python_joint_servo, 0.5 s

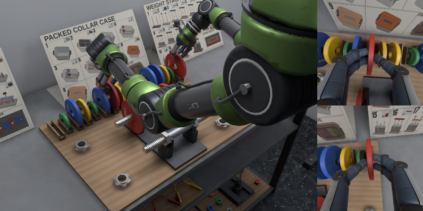R joints 13 42 53 44 -85 70, 775 -287 130, 37 0 -93, -1 -100 0, 8, tips 0 -13 146, 12 12 147, -12 13 147. L joints -9 41 54 39 -72 85, 780 56 130, 37 0 -93, -1 -100 0, 9, tips 0 14 146, 12 -12 146, -12 -12 147. Torso joints 650. Base. Camera -105 629 870, 57 -53 -62, -66 -75 4
right.servo_j([0.219, 0.728, 0.931, 0.763, -1.483, 1.220])
right.gripper.move(0.008)
right.move_thumb(0.000, -0.013, 0.146)
right.move_index(0.012, 0.012, 0.147)
right.move_middle(-0.012, 0.013, 0.147)
left.servo_j([-0.150, 0.722, 0.941, 0.677, -1.258, 1.485])
left.gripper.move(0.009)
left.move_thumb(0.000, 0.014, 0.146)
left.move_index(0.012, -0.012, 0.146)
left.move_middle(-0.012, -0.012, 0.147)
torso.move(0.650)
base.move(0.000, 0.000, 0.000)

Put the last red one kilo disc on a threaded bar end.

right.servo_j([0.219, 0.730, 0.931, 0.762, -1.484, 1.222])
right.gripper.move(0.000)
right.move_thumb(0.000, 0.014, 0.131)
right.move_index(0.012, -0.008, 0.137)
right.move_middle(-0.012, -0.007, 0.137)
left.servo_j([-0.150, 0.722, 0.944, 0.676, -1.260, 1.487])
left.gripper.move(0.000)
left.move_thumb(0.000, -0.005, 0.137)
left.move_index(0.012, 0.003, 0.141)
left.move_middle(-0.012, 0.004, 0.141)
